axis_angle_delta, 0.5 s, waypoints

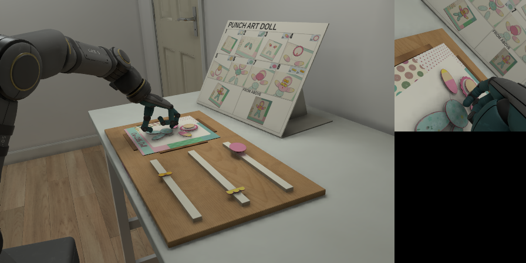R 408 365 804, -3 0 -100, 98 19 -3, 30, tips 12 10 91, 13 68 91, 5 37 62. Camera 334 -497 1129, 18 91 -36, 97 -22 -7

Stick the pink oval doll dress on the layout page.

position: -1.5 -0.1 -0.6; rotation: -0.53 0.85 0.00 1.2; gripper: 3.0; thumb: 0.0 -0.1 0.0; index: 0.0 0.0 0.0; middle: 0.0 0.0 0.0
